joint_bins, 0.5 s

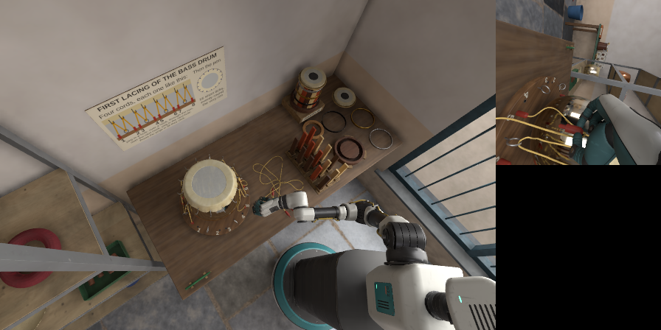R joints -11 27 114 24 -34 -66, 485 -349 190, 72 -45 -53, 54 84 1, 2, tips 17 34 107, 18 57 108, 6 45 63, -10 43 56, -22 42 51. Torso joints 400. Base. Camera 529 -37 1405, 1 -38 -92, -99 -10 3

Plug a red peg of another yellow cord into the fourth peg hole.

128 128 127 131 130 125 0 127 123 130 127 132 131 128 128 128 128 128 128 128 128 128 128 128 128 128
